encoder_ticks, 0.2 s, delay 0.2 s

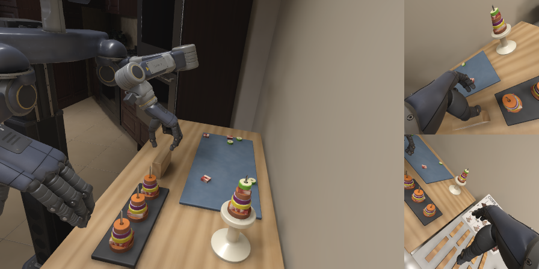R joints 76 82 -42 82 90 -102 -24, 443 -433 273, -1 1 -100, 88 48 0, 96, tips 15 -12 123, 21 106 124, 4 106 125, -13 107 122, -28 104 102. L joints 12 108 -91 110 73 -99 114, 417 14 168, 0 0 -100, -95 -31 0, 42, tips 15 -19 124, 24 -75 125, 6 -75 126, -10 -41 65, -21 -39 59. Torso joints 583. Base. Camera 717 -625 542, -24 88 -42, 94 32 12
2909,2976,1568,2985,3076,883,1778,96,15,-12,123,21,106,124,4,106,125,-13,107,122,-28,104,102,2185,3275,1017,3298,2875,922,3347,42,15,-19,124,24,-75,125,6,-75,126,-10,-41,65,-21,-39,59,583,0,0,2048

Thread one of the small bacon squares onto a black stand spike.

2909,2976,1569,2983,3075,883,1777,96,15,-12,123,21,106,124,4,106,125,-13,107,122,-28,104,102,2470,3238,1077,3440,2826,983,3208,41,15,-18,124,24,-75,125,6,-75,126,-10,-41,66,-21,-39,59,583,0,0,2048
